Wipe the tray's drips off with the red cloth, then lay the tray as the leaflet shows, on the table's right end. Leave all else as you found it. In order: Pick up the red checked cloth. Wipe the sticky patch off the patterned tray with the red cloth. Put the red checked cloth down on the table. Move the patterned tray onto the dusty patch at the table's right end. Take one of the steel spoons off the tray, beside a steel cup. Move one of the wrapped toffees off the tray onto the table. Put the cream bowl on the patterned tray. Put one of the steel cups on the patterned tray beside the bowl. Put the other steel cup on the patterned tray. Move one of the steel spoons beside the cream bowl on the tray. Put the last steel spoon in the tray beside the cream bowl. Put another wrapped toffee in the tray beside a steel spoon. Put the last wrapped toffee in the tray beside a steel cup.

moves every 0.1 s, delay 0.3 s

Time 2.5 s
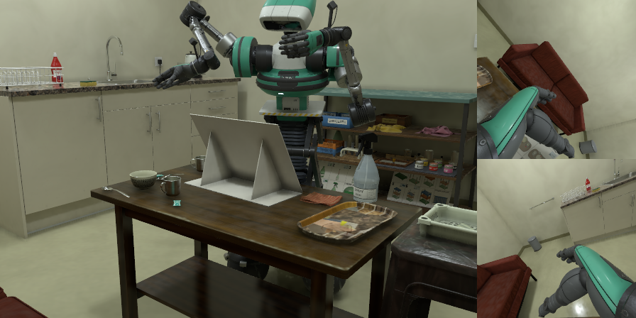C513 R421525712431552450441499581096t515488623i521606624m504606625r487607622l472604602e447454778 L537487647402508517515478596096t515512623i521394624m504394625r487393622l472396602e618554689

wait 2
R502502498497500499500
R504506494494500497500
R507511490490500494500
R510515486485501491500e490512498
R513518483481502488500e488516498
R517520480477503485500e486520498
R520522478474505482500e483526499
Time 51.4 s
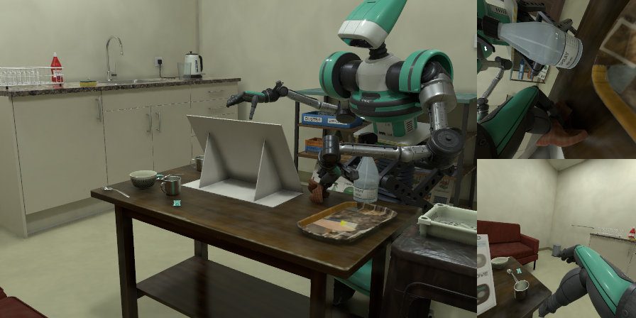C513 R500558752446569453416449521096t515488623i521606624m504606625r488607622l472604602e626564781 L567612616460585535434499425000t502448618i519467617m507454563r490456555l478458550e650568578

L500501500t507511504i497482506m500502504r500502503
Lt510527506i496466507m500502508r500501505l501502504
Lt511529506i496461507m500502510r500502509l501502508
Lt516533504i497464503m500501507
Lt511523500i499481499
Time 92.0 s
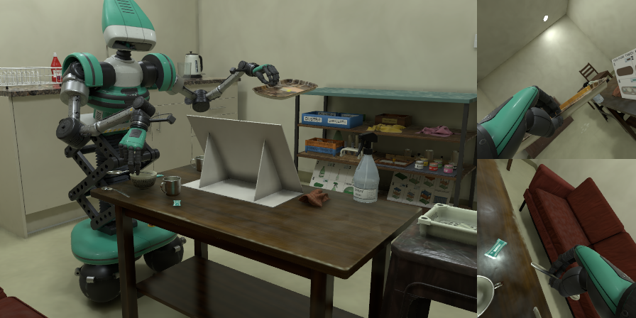C513 R415592612488599502488501401004t515537624i524556626m507555625r490543556l478542551e344569665 L535531769543572446462569562000t516459623i520445625m504448625r488449619l472449608e447557849

R515519493499525501500
R513515494499520501500
R510511496499516500500
R507508498500511500500 Li498522489
R504505499500507500500
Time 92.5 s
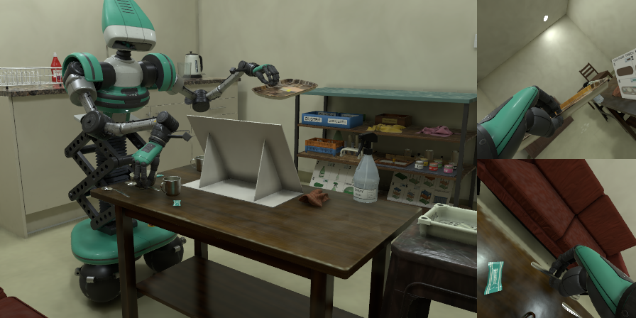C513 R424603609488599508444500417004t515537624i524556626m507555625r490543556l478542551e367563669 L535530769543572446462569562000t516459623i521445625m504448625r488449619l472448609e447557849

hold
hold
hold
R500501500
R500504500
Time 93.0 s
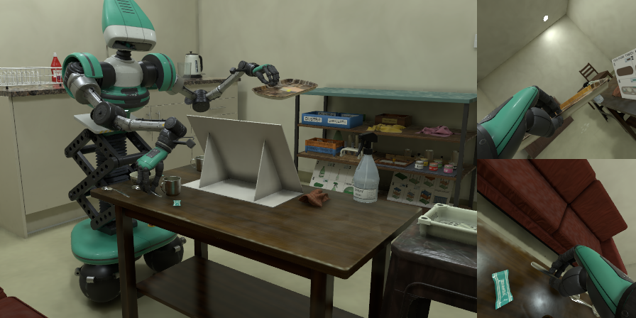C513 R426606608489599509433500426004t515537624i524556626m507555625r490543556l478542551e377554671 L535530769543572446462569562000t516459623i521445625m504448626r488449619l472448609e447557849

R500508501500500499500
R500511501
R500513501
R500513501
R500512501500501500500
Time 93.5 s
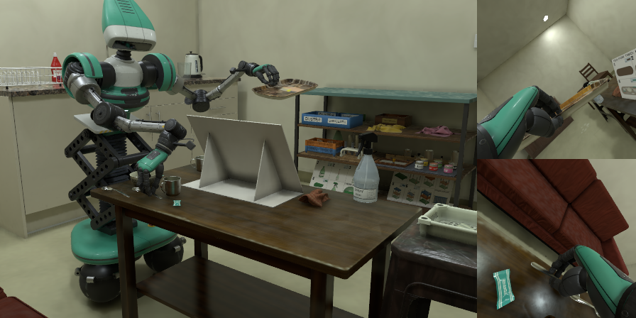C513 R427608608490599509433500426004t515537624i524556626m507555625r490543556l478542551e377555671 L535530769543572446462569562000t516459623i521445625m504448626r488449619l472448609e447557849

R500509501
R500506500
R500504500t501507499i499497499m499496499 Lt498477489i499522488l501501500
Rt500502500i500499500m500499500
Rt500500499i500501500m500501500
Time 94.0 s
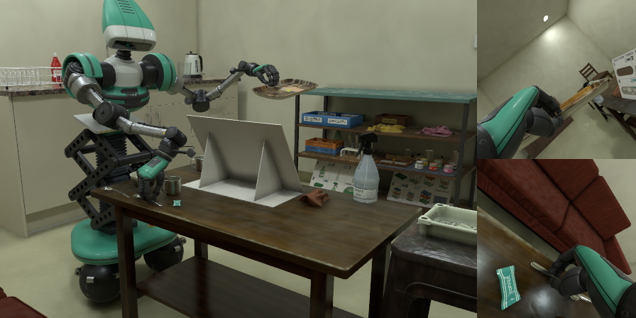C513 R427614609490599510432500426004t515537624i524556626m507555625r490543556l478542551e379554672 L535530769543572446462569562000t516459623i521445625m504448626r488449619l472448609e447557849

Rt500499499i500502500
Rt500499499i500503500m500502499
Rt500498500i500504500m500503500
Ri501504500
Ri501505501
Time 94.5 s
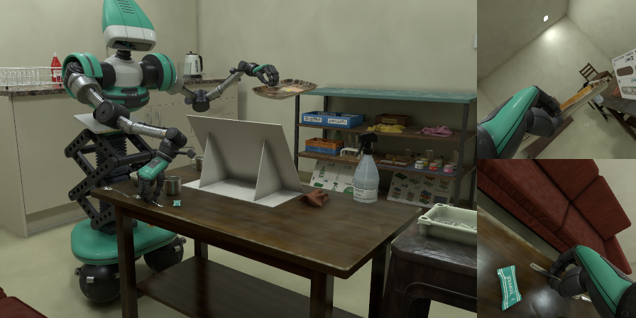C513 R427615609490599509432500426007t514535624i524556625m507557625r490543556l478542551e380553672 L535530769543572446462569562000t516459623i520445625m504448625r488449619l473449609e447557849

hold
Ri501505502
R499501500
Ri501505501
R498502500500500500500
hold
R499501500i500505501
R499501500
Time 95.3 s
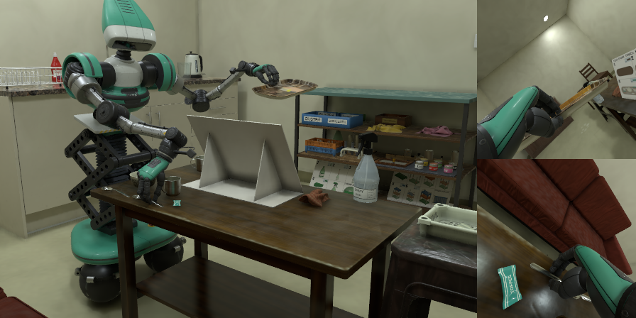C513 R427615609490599509433500426011t514533624i524559625m507559625r490543556l478542551e380554672 L535530769543572446462569562000t516459623i520445625m504448625r488449619l473449609e447557849

R499500500i500505502
R499497500
R499491500i501503501 Lr500502499l500501500
R499481500i501500500
R499472500i500497499r500499502l500500503
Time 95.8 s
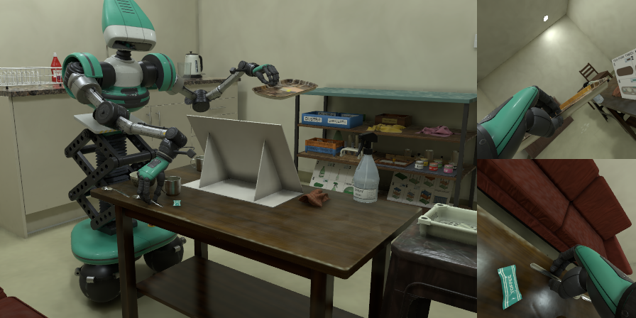C513 R427615609490599509433500426012t514533624i524562626m507559625r490543556l478542551e379554672 L535530769543572446462569562000t516459623i520445625m504448625r488449619l473449609e447557849

R499467500i499497499m500501500r500498506l501498505 Ll500502499
R500467500i499497499r500499504l500499503
R500473500r500498506l501498505
R500481500r500499505
R499491500
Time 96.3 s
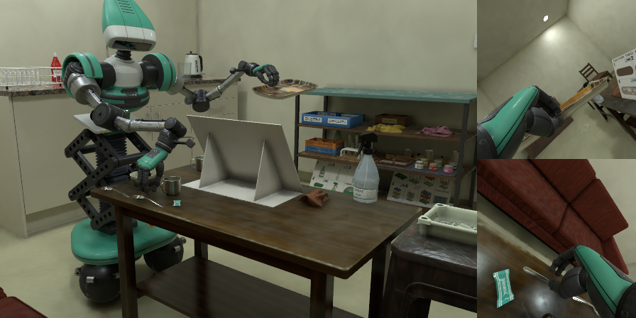C513 R427605609490599509433500426013t514533624i524562626m507560625r490542558l478541554e377555671 L535530769543572446462569562000t516459623i520445625m504448626r488449620l472449609e447557849

Rl500500502
Rr500500501
hold
hold
Rt500495501i500506501m499497498
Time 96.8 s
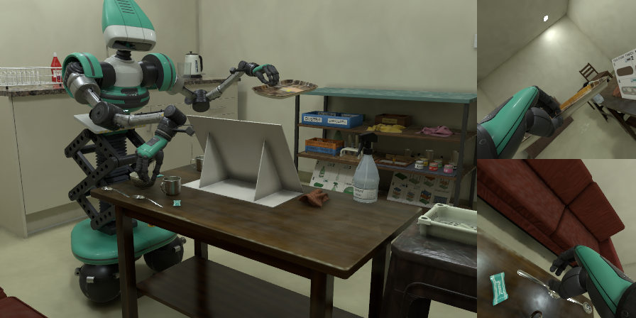C513 R427596609490599509432500426012t514533624i524561626m507560625r490540565l478539559e376554670 L535530769543572446462569562000t516459623i520445625m504448626r488449620l472450608e447557849

R500499500t500482503i498521503m498487485
Rt500466501i497534501m499481466
Rt501462498i495536498m501487457
Rt501471496i495525495m501497466
Ri494513496 Li499521489l502501500
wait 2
